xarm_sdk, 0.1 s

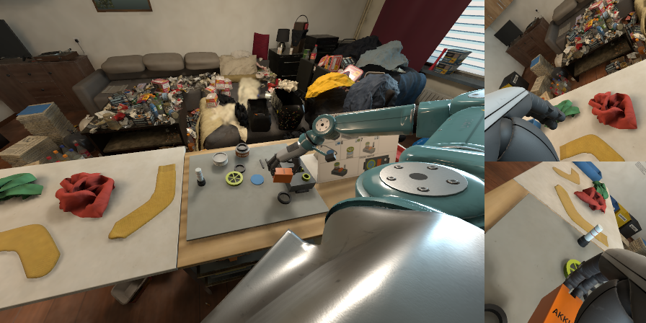R 312 -453 123, -1 -1 -100, 69 72 -1, 63, tips 14 7 125, 21 85 125, 4 86 125. L 450 249 527, 0 0 -100, -100 0 0, 96, tips 15 12 123, 21 -106 124, 4 -106 125. Head -42 45. Camera 104 -55 595, 53 -47 -70, -67 -75 0
right.set_servo_cartesian([311.5, -453.4, 123.4, -179.5, 0.0, 136.4])
right.set_gripper_position(560)
right.move_thumb(14.1, 7.3, 124.6)
right.move_index(20.9, 85.3, 125.3)
right.move_middle(3.7, 85.8, 125.2)
left.set_servo_cartesian([449.6, 249.2, 526.9, 179.8, 0.0, -90.0])
left.set_gripper_position(850)
left.move_thumb(15.2, 12.0, 123.1)
left.move_index(21.2, -105.7, 124.2)
left.move_middle(4.1, -106.2, 125.3)
head.move(-41.7, 44.5)

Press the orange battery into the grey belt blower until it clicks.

right.set_servo_cartesian([310.6, -463.3, 125.4, -179.5, 0.0, 118.9])
right.set_gripper_position(430)
right.move_thumb(17.3, 54.3, 112.6)
right.move_index(20.3, 53.4, 119.3)
right.move_middle(4.1, 68.0, 121.4)
left.set_servo_cartesian([449.6, 249.6, 526.5, 179.8, 0.0, -89.9])
head.move(-41.6, 44.5)
